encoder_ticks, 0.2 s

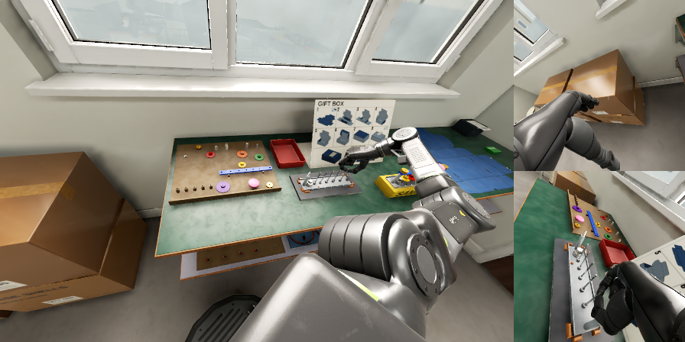R joints 130 121 -109 58 114 -90 -82, 162 -705 71, 4 13 -99, 91 40 9, 0, tips 18 38 105, 19 52 107, 7 45 62, -10 43 56, -22 41 51. L joints 111 66 -84 128 72 -83 63, 450 242 248, 0 0 -100, -100 0 0, 96, tips 15 12 123, 21 -106 124, 4 -106 125, -13 -107 122, -28 -104 102. Torso joints 196. Base. Head -46 41. Camera 120 -61 559, 42 -54 -73, -71 -70 10
3531,3419,807,2713,3349,1029,1117,0,18,38,105,19,52,107,7,45,62,-10,43,56,-22,41,51,3306,2800,1097,3507,2869,1098,2761,96,15,12,123,21,-106,124,4,-106,125,-13,-107,122,-28,-104,102,196,0,0,2048,1528,2518

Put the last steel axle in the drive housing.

3538,3418,792,2704,3349,1034,1109,0,20,52,98,22,38,98,7,44,63,-10,42,56,-21,41,52,3306,2798,1097,3507,2869,1097,2761,96,15,12,123,21,-106,124,4,-106,125,-13,-107,122,-28,-104,102,195,0,0,2048,1528,2518
